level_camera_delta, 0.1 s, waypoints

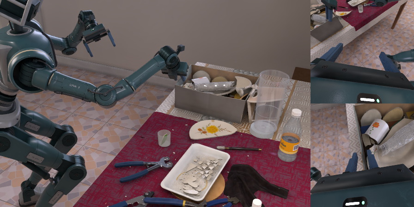R 107 794 1523, 28 79 54, 93 -7 -37, 29. L -261 726 1703, 43 54 -72, -90 32 -30, 110. Camera 912, 0 52 85, 100 0 0

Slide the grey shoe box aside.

R500511500501500500500 L499500500
